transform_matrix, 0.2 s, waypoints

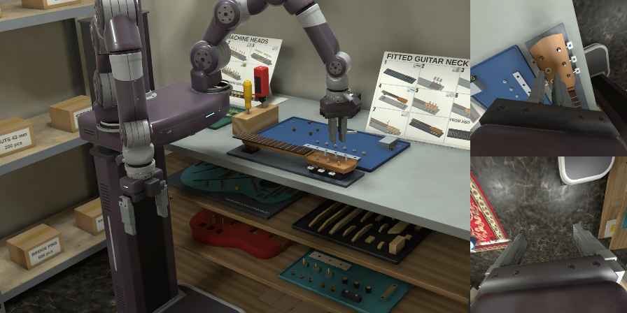R 300 -338 86, 0 0 -100, 0 100 0, 94. L 448 304 119, 1 0 -100, -59 -81 0, 18. Base. Camera 1285 -1154 767, -60 70 -39, 77 63 -5
right matrix: -1.000 0.000 -0.002 0.300 0.000 1.000 0.001 -0.338 0.002 0.001 -1.000 0.086; gripper: 0.094
left matrix: 0.806 -0.591 0.006 0.448 -0.591 -0.806 0.002 0.304 0.004 -0.005 -1.000 0.119; gripper: 0.018
base: 0.000 0.000 0.000

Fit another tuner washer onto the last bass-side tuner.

right matrix: -1.000 0.000 -0.003 0.301 0.000 1.000 0.001 -0.338 0.003 0.001 -1.000 0.086
left matrix: 0.806 -0.591 0.003 0.448 -0.591 -0.806 0.001 0.303 0.002 -0.003 -1.000 0.127
